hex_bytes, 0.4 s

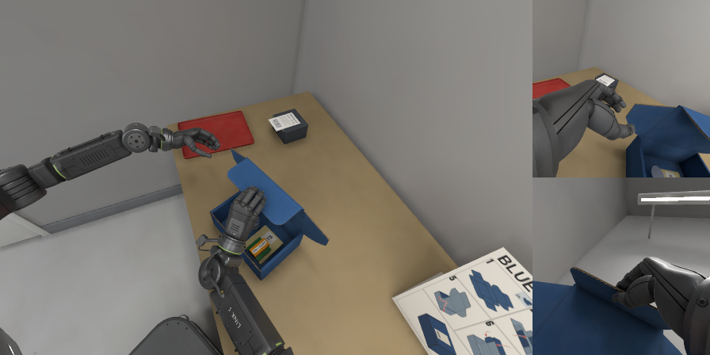R -23 496 315, 42 15 90, 9 -99 12, 0, tips 12 33 105, 17 42 105, 3 43 104, -12 43 103, -23 42 92. L -148 532 483, 81 44 -37, -42 1 -91, 31, tips 13 -18 104, 17 -62 106, 4 -61 106, -11 -62 102, -23 -64 92. Base. Camera 1571, 2 81 58, 100 -2 0

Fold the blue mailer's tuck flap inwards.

7DD6AF8A05B4803749FE580080080080281280680080080080A7F17FA7F27FA7F68058038058008008009C9800800800800800800800800800800800800800800800800800800
